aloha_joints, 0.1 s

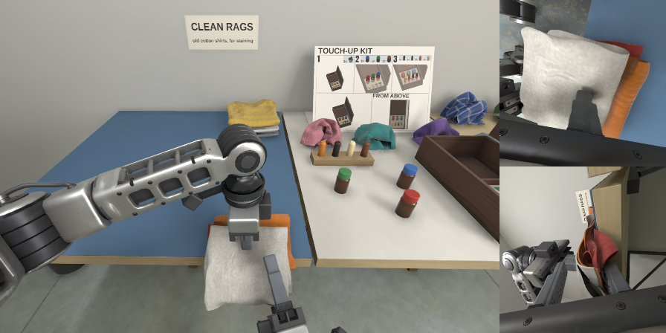R joints 19 30 -85 104 -97 -73 17, 384 -35 77, 89 24 38, 40 0 -92, 49. L joints 69 14 -72 92 69 -101 -18, 431 7 82, 1 -3 -100, 100 0 1, 0. Torso joints 343. Base. Head 0 35. Camera 128 0 473, 82 0 -57, 0 -100 0
[1.199, 0.247, -1.256, 1.603, 1.212, -1.758, -0.309, 0.00, 0.339, 0.526, -1.480, 1.807, -1.687, -1.269, 0.303, 0.44, 0.343, 0.000, 0.000, 0.000, 0.002, 0.611]

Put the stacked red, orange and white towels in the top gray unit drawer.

[1.198, 0.247, -1.257, 1.601, 1.213, -1.758, -0.310, 0.00, 0.341, 0.550, -1.466, 1.905, -1.542, -1.223, 0.217, 0.41, 0.341, 0.000, 0.000, 0.000, 0.002, 0.612]
